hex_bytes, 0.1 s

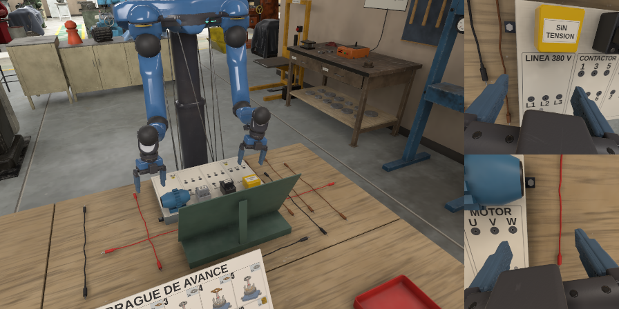R -347 725 971, -9 99 -11, -81 -14 -56, 94. L 68 723 1142, -20 97 -9, -94 -22 -27, 94. Base. Camera 846, -1 51 86, 100 2 0

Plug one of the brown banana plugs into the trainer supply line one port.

81770C7AB82786679D0008427D87EF7A68456E96CF7FB7FD7FF
